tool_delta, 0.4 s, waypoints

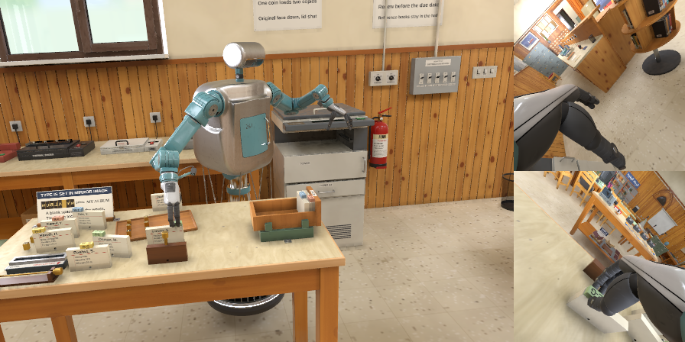R -304 541 1199, 0 100 -1, 12 -1 -99, 13, tips 15 33 124, 22 60 125, 4 61 125. L 432 412 2059, 0 100 0, -99 0 12, 96, tips 15 12 123, 21 -106 124, 4 -106 125. Base. Camera 631, -1 30 96, 100 5 0

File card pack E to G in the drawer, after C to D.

R500500490500501499488t502519493i499486495m500494497 L501500499500501500500 B500500500
